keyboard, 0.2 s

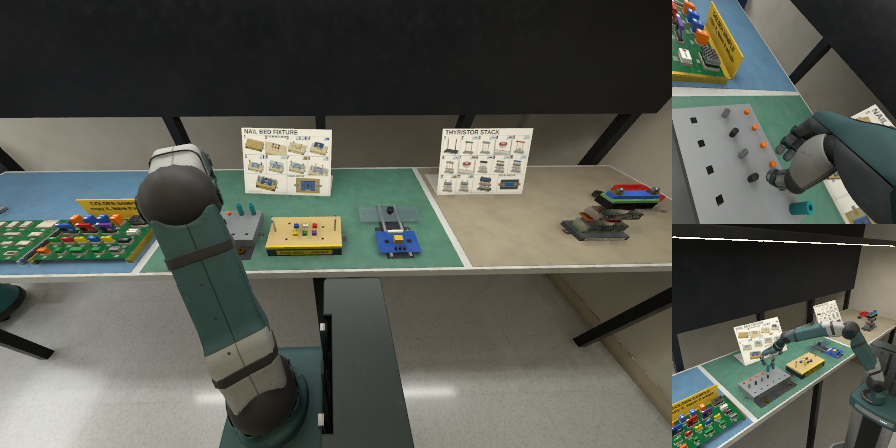R -447 501 647, 0 100 0, -48 0 88, 24, tips 15 27 124, 21 66 125, 4 66 125. Base. Head -92 43. Camera 648, 0 68 73, 100 0 0

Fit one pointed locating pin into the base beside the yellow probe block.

> a29 f32 w2 q2 x1
